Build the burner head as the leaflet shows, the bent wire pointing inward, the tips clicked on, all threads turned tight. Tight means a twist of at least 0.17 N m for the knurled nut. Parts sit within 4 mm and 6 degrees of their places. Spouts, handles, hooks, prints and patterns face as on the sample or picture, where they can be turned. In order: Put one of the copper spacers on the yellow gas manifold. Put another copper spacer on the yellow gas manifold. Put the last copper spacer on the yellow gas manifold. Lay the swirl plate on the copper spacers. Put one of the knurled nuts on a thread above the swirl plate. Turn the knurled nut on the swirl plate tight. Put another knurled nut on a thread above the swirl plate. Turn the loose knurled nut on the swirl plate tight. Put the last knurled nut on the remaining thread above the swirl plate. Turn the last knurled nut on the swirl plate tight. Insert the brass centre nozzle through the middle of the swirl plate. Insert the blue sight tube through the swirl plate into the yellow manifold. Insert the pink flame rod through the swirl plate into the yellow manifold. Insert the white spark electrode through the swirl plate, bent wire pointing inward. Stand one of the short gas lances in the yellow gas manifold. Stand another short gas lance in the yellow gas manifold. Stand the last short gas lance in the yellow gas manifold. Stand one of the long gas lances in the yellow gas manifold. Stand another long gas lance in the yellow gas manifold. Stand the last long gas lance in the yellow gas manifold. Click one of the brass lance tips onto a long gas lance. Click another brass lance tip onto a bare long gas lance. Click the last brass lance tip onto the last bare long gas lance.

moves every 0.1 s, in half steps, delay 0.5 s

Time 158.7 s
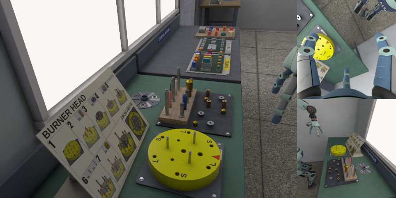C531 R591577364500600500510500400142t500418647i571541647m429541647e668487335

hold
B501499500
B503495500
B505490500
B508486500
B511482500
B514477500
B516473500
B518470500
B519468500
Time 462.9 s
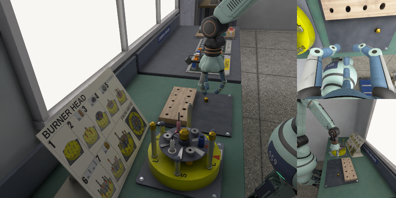C531 R563614457501600499579501562036t500474647i522513646m477513647e606493412

R507570546
R503566524
R501548507501500501500
R501530501
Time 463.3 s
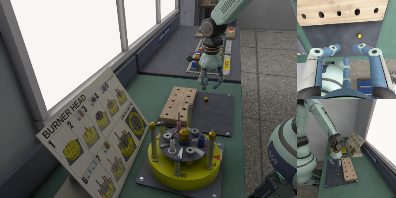C531 R567621477500600499579500562036t500474647i522513646m477513647e601499427

R500512500
hold
hold
hold
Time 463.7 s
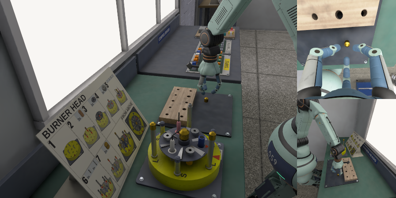C531 R569635486501600499579500562036t500474647i522513646m477513647e596506437

R500514500
R500528500
R500530500
R500526500
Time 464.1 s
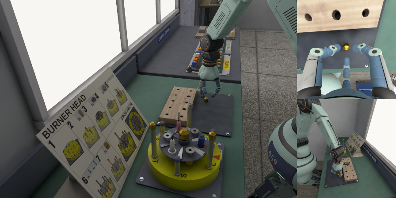C531 R569638486500600500579500562036t500474647i522513646m477513647e595507438

R500514500
hold
hold
Rt500506500i496497501m506497500
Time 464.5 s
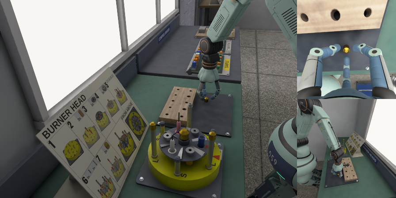C531 R569642486500600500579500562036t500474647i522513646m477513647e594509440

Rt500512500i491494501m511494500
Rt500512500i490494500m511493500
Rt500504500i496498499m503498499
Rt500508496i488493494m512493494
Rt500517490i479488486m522487485
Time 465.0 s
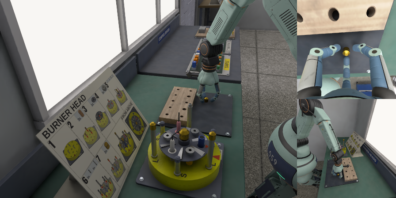C531 R569644486500600500579500562032t500476647i521512647m479512647e593510441

R500498500t500522487i473484481m528484480
R500484500i475486482m526485481
R500466497t500520489
R499440493
